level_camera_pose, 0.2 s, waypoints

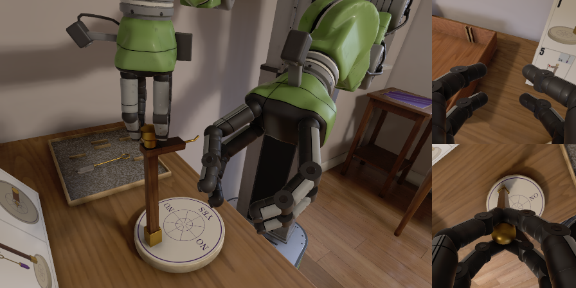R -77 183 344, 0 100 0, -8 0 100, 0, tips 19 -6 146, 18 5 146, -18 5 146, -18 -5 145. L 37 168 194, -48 54 -70, -83 0 56, 36, tips 18 26 146, 18 -26 147, -18 -26 147, -18 26 147. Camera 430, 5 49 87, 100 -10 0
R481546336500600500492500600000t500500500i500500500m500500500r500500500 L509542298452554430417500556036t500500500i500500500m500500500r500500500

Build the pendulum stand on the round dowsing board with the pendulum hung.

R481546336500600500537500593000t499527483i500463473m500465475r500536475 L509542299452554430417500556036t500501500
